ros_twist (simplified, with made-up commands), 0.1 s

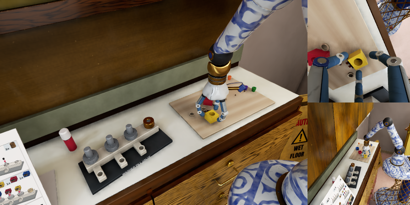R 397 -198 46, 0 0 -100, -7 100 0, 60, tips 0 -38 146, 33 18 147, -32 19 147. Base. Camera 198 358 562, 53 -58 -62, -78 -61 -9

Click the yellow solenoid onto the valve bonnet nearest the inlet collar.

twist: {linear: {x: 0.001, y: 0.000, z: -0.019}, angular: {x: 0.00, y: 0.00, z: 0.00}}
gripper: {position: 0.054}
thumb: {thumb_x: 0.000, thumb_y: 0.024, thumb_z: 0.000}
index: {index_x: -0.025, index_y: -0.011, index_z: -0.005}
middle: {middle_x: 0.026, middle_y: -0.015, middle_z: -0.005}
cmd_vel: {linear: {x: 0.000, y: 0.000}, angular: {z: 0.00}}
